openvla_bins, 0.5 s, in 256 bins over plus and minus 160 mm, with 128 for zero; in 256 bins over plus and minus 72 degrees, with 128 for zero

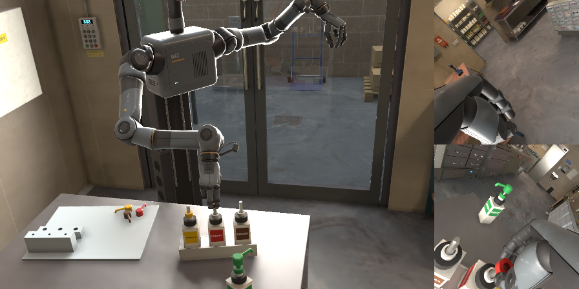R -7 193 1499, 5 90 43, -8 43 -90, 19, tips 17 27 123, 25 62 125, 6 63 125, -14 42 56. L 496 -424 1897, 7 90 44, -87 -16 46, 5, tips 17 -36 124, 24 -57 125, 6 -57 125, -13 -40 67. Base. Camera 1906, -7 -90 -43

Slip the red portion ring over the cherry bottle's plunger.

130 151 139 128 128 128 11 128 128 128 128 128 128 128 128 128 128 128 128 128 128 128 128 128 128 13 128 128 128 128 128 128 128 128 128 128 128 128 128 128 128
